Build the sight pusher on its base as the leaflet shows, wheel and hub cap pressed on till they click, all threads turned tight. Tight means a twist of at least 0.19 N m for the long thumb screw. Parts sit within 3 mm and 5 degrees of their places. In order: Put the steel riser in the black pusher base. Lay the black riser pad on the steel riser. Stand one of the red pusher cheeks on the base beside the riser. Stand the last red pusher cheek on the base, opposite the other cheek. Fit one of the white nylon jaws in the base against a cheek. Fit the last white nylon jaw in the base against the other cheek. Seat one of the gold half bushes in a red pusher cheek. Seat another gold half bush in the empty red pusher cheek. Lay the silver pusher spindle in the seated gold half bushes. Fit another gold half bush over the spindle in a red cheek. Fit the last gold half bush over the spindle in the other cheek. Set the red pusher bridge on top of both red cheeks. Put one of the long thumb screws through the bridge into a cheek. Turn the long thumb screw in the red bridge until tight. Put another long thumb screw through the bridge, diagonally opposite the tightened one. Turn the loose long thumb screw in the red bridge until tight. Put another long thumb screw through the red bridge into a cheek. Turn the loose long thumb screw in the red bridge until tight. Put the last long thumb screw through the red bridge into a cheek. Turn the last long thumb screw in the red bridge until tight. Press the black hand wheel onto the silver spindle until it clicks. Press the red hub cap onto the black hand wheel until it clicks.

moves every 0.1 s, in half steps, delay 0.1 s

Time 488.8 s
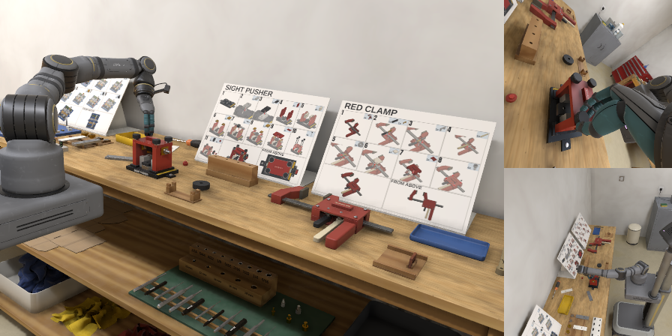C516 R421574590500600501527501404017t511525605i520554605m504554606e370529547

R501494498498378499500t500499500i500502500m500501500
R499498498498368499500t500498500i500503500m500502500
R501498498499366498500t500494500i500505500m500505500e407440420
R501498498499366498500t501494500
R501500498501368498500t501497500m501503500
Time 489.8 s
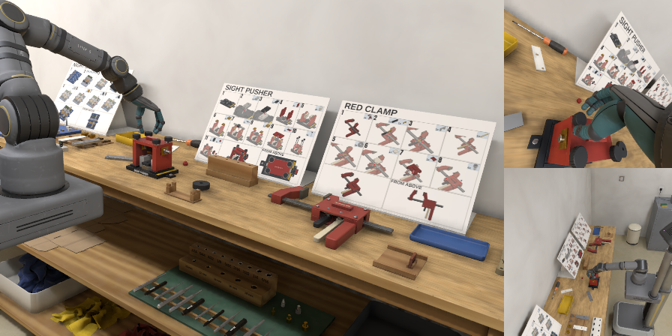C516 R421573590499600500586501552030t512518605i520560605m505561606e355497517

R502498501502412501500
R502494501502414501500
R502492501502414501500
R502492501502410501500
R501494502502398501500e540514528
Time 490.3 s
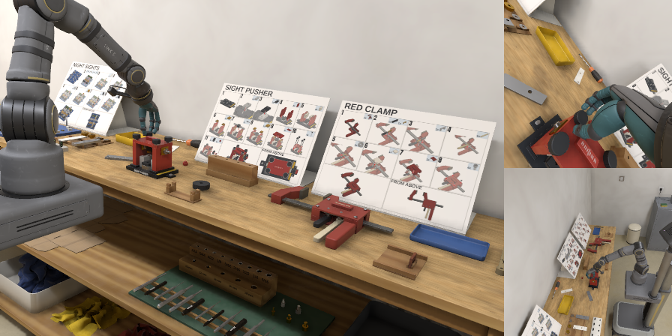C516 R421573589500600499525501597029t513519605i520560605m505561606e384486506

R501496504501384502500
R501498504501372502500
R501500502501366502500
R502500501501366502500
R502500501499366502500
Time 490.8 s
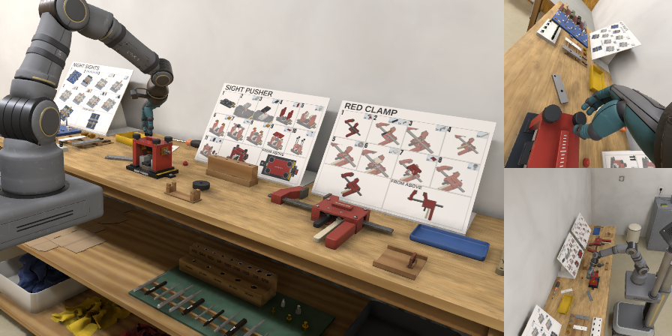C516 R421573590501600499447501585029t513519605i520560605m505561606e391492516

R502500499499368504500
R502500499498368501500
R502502499499368502500e529588571
R501502498499370502500
R501508498498394501500
